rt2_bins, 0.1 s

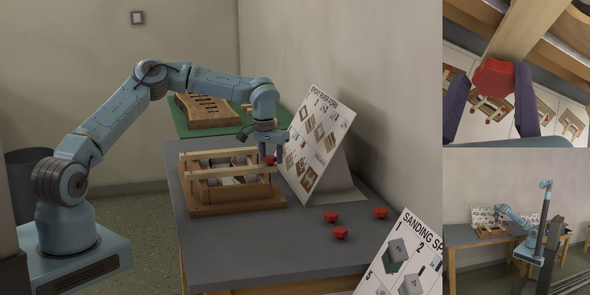R 649 -148 116, 1 0 -100, -19 98 0, 46. Base. Camera -559 -1313 693, 63 71 -31, 74 -67 -5

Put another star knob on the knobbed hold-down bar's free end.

0 127 126 141 128 128 130 1 128 128 128
